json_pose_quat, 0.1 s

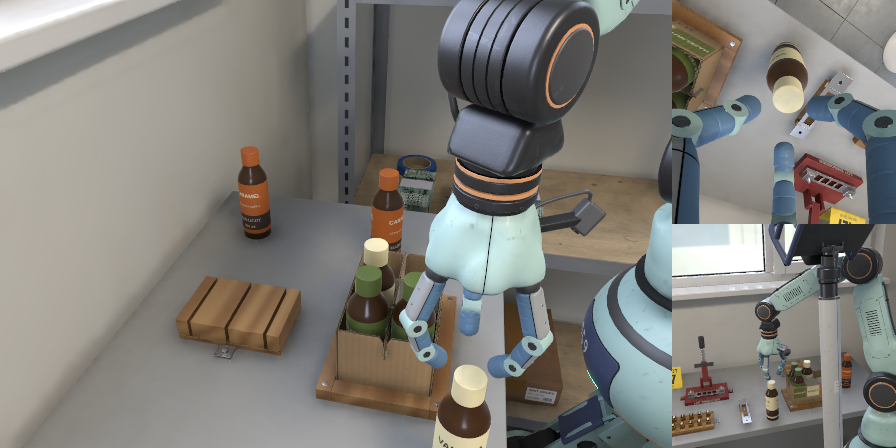R 279 279 1052, 0 0 -100, 7 100 0, 41, tips 0 -29 147, 24 14 146, -25 14 146. Base. Camera 336 640 1399, 14 -83 -54, -99 -16 -1
{"arm": {"position": [0.279, 0.279, 1.052], "rotation": [0.001, -0.036, -0.999, 0.000], "gripper": 0.041, "thumb": [0.000, -0.029, 0.147], "index": [0.024, 0.014, 0.146], "middle": [-0.025, 0.014, 0.146]}, "base": [0.000, 0.000, 0.000]}

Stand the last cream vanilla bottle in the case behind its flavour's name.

{"arm": {"position": [0.277, 0.279, 1.047], "rotation": [0.002, -0.036, -0.999, -0.002], "index": [0.025, 0.014, 0.146], "middle": [-0.024, 0.014, 0.146]}}
